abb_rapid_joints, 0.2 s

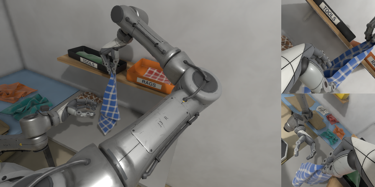R joints 91 45 -54 95 115 -84 -27, 601 -34 425, 2 -14 -99, -18 97 -14, 0, tips 17 44 135, 27 53 135, 6 53 136, -11 51 131. L joints 15 31 -57 131 -38 -54 148, 513 7 253, 49 -87 -11, -87 -49 0, 43, tips 14 -21 134, 25 -81 135, 7 -81 135, -12 -81 131. Torso joints 761. Base. Camera 62 -352 752, 78 25 -57, 38 -91 13
T_ROB_R: MoveAbsJ [90.9,45.5,-53.9,95.4,114.7,-84.3,-26.5], vmax, fine, tool0;
T_ROB_R: g_MoveTo 0.0;
T_ROB_R: Set_thumb [17.3,44.0,135.3];
T_ROB_R: Set_index [26.5,53.4,135.4];
T_ROB_R: Set_middle [6.0,52.7,136.1];
T_ROB_R: Set_ring [-11.4,51.3,131.1];
T_ROB_L: MoveAbsJ [14.5,30.9,-56.5,130.9,-38.2,-54.1,148.4], vmax, fine, tool0;
T_ROB_L: g_MoveTo 43.5;
T_ROB_L: Set_thumb [13.7,-20.9,133.7];
T_ROB_L: Set_index [24.9,-80.6,135.4];
T_ROB_L: Set_middle [6.6,-80.6,135.1];
T_ROB_L: Set_ring [-11.7,-80.7,130.9];
Set_torso [760.7];
Set_base [0.0,0.0,0.0];

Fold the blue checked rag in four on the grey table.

T_ROB_R: MoveAbsJ [91.0,45.5,-53.8,95.4,114.8,-84.4,-26.6], vmax, fine, tool0;
T_ROB_R: Set_thumb [20.2,69.1,125.4];
T_ROB_R: Set_index [22.3,42.0,130.6];
T_ROB_R: Set_middle [5.6,44.4,131.7];
T_ROB_R: Set_ring [-11.4,51.9,131.1];
T_ROB_L: MoveAbsJ [14.8,28.5,-57.3,129.0,-40.7,-54.2,149.1], vmax, fine, tool0;
T_ROB_L: g_MoveTo 43.1;
T_ROB_L: Set_thumb [13.6,-21.4,134.1];
T_ROB_L: Set_middle [6.3,-80.1,134.8];
T_ROB_L: Set_ring [-11.7,-80.8,130.9];
Set_torso [759.8];
